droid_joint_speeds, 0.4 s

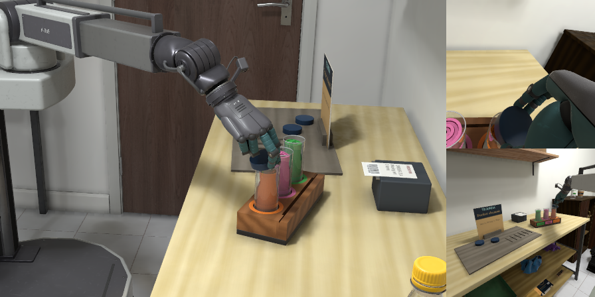R joints 48 93 265 16 -54 6, 680 -595 167, 27 20 -94, 61 -79 1, 48, tips 15 15 122, 24 77 123, 6 78 123, -8 29 64, -17 31 56. Torso joints 609. Base. Camera 605 -1795 668, 0 93 -38, 100 1 2

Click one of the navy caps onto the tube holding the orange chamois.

[-0.09, 0.01, 0.008, -0.26, -0.01, 0.10, 0.64, 0.000, 0.000, 0.000, 0.000, 0.000, 0.000, 0.000, 0.000, 0.000, 0.000, 0.000, 0.000, 0.000, 0.000, 0.000, 0.000, 0.000, 0.000, 0.000]
